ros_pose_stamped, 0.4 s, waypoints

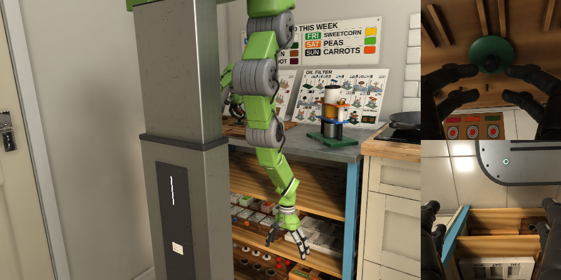R 211 -180 514, 0 0 -100, 0 100 0, 126, tips 18 -74 147, 18 74 147, -18 74 147, -18 -74 147. L 643 313 895, 25 -4 -97, 18 98 0, 28, tips 19 22 130, 18 -22 131, -18 -22 131, -18 22 131. Base. Camera -815 -719 1247, 73 63 -25, 64 -76 -6
right_pose: {position: {x: 0.2111, y: -0.1803, z: 0.5139}, orientation: {x: 0.000, y: -1.000, z: 0.001, w: 0.001}}
right_gripper: {position: 0.1261}
right_thumb: {thumb_x: 0.0184, thumb_y: -0.0739, thumb_z: 0.1467}
right_index: {index_x: 0.0184, index_y: 0.0737, index_z: 0.1467}
right_middle: {middle_x: -0.0184, middle_y: 0.0737, middle_z: 0.1467}
right_ring: {ring_x: -0.0184, ring_y: -0.0737, ring_z: 0.1467}
left_pose: {position: {x: 0.6429, y: 0.3129, z: 0.8953}, orientation: {x: 0.088, y: 0.988, z: -0.010, w: 0.129}}
left_gripper: {position: 0.0280}
left_thumb: {thumb_x: 0.0188, thumb_y: 0.0221, thumb_z: 0.1303}
left_index: {index_x: 0.0184, index_y: -0.0219, index_z: 0.1307}
left_middle: {middle_x: -0.0184, middle_y: -0.0220, middle_z: 0.1308}
left_ring: {ring_x: -0.0184, ring_y: 0.0224, ring_z: 0.1306}
base: {forward: 0.0000, left: 0.0000, turn_left: 0.000}

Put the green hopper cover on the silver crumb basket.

right_pose: {position: {x: 0.2111, y: -0.1811, z: 0.5137}, orientation: {x: 0.000, y: -1.000, z: 0.000, w: 0.000}}
right_index: {index_x: 0.0184, index_y: 0.0736, index_z: 0.1467}
left_pose: {position: {x: 0.6429, y: 0.3129, z: 0.8853}, orientation: {x: 0.088, y: 0.988, z: -0.012, w: 0.129}}
left_gripper: {position: 0.0268}
left_thumb: {thumb_x: 0.0188, thumb_y: 0.0210, thumb_z: 0.1303}
left_index: {index_x: 0.0184, index_y: -0.0204, index_z: 0.1308}
left_middle: {middle_x: -0.0184, middle_y: -0.0205, middle_z: 0.1308}
left_ring: {ring_x: -0.0184, ring_y: 0.0208, ring_z: 0.1306}
base: {forward: -0.0001, left: -0.0001, turn_left: 0.000}
